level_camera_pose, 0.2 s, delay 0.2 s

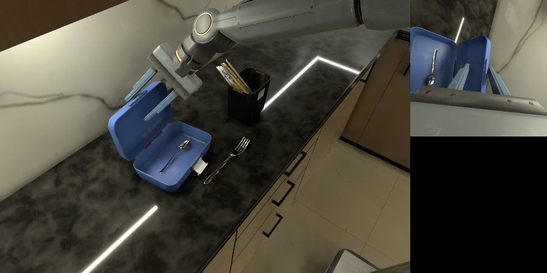R -164 512 600, -69 72 -6, -68 -61 41, 57. Camera 1531, 0 72 69, 100 -1 0
R459628400431572494432439541057

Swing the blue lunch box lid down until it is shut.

R474628391427568496436434539056
